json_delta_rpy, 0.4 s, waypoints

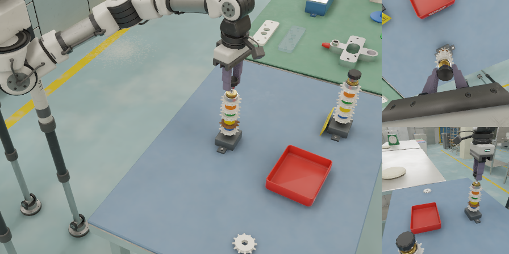R 810 212 216, 0 -1 -100, -20 -98 0, 33. Camera 1188 -714 936, -36 66 -66, 88 47 0

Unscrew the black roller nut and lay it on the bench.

{"arm": {"position": {"x": -3.3, "y": -63.3, "z": 5.9}, "rotation": {"roll": 0.0, "pitch": 0.0, "yaw": 3.6}, "grip": 0.01}}
